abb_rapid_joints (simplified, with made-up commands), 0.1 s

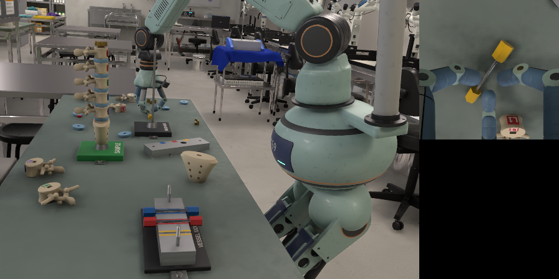R joints 43 48 87 10 39 -56, 386 -389 16, -1 0 -100, 99 12 -1, 22, tips 0 -19 133, 16 9 132, -16 9 132. Torso joints 243. Base. Camera 482 1003 378, -22 -93 -31, -98 20 8
MoveAbsJ [42.5,47.5,86.9,9.5,39.3,-56.2], v10, fine, tool0;
g_MoveTo 21.8;
Set_thumb [0.0,-19.5,133.1];
Set_index [16.4,9.4,132.4];
Set_middle [-15.9,9.0,132.4];
Set_torso [243.2];
Set_base [0.0,0.0,0.0];

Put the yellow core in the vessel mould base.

MoveAbsJ [42.4,48.9,86.3,9.7,38.7,-56.3], v100, fine, tool0;
g_MoveTo 21.9;
Set_thumb [0.0,-19.6,133.1];
Set_index [16.1,9.8,132.7];
Set_middle [-16.1,9.2,132.5];
Set_base [-0.1,-0.1,0.0];
